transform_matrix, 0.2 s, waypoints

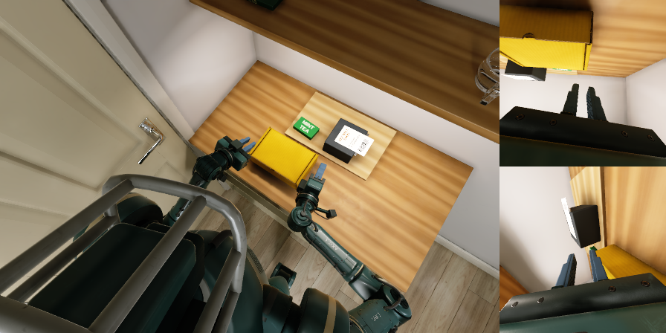R 478 -106 113, 94 0 -33, -33 3 -94, 26. L 456 152 156, 80 -16 -58, 28 95 12, 16. Base. Camera 157 -123 953, 26 27 -93, 45 -88 -13
right matrix: -0.009 -0.332 0.943 0.478 -1.000 0.029 0.001 -0.106 -0.028 -0.943 -0.332 0.113; gripper: 0.026
left matrix: -0.532 0.279 0.799 0.456 0.260 0.952 -0.159 0.152 -0.806 0.123 -0.579 0.156; gripper: 0.016
base: 0.000 0.000 0.000

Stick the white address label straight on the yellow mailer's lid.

right matrix: 0.011 -0.167 0.986 0.504 -1.000 -0.002 0.011 -0.157 0.001 -0.986 -0.167 0.100
left matrix: -0.584 0.397 0.708 0.456 0.331 0.913 -0.239 0.147 -0.741 0.095 -0.665 0.165
